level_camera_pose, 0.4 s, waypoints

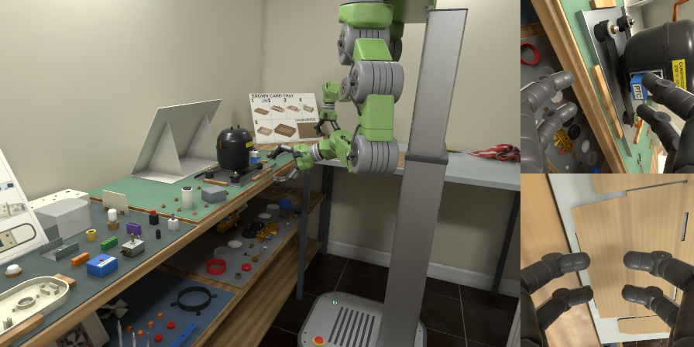R 364 368 1893, -2 100 -3, 85 0 -53, 28, tips 18 -22 130, 18 22 130, -18 22 131, -18 -22 131. L 61 351 1228, -83 43 36, -24 -85 47, 65, tips 18 41 146, 18 -41 147, -18 -40 147, -18 40 147. Base. Camera 1248, 1 29 96, 100 -2 0
R591592723498600497585500447028t500500500i500500500m500500500r500500500 L515588557417543536476415547065t500500500i500500500m500500500r500500500 B500500500

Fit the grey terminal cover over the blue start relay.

Ri500500501 L516586549427563528432428485065
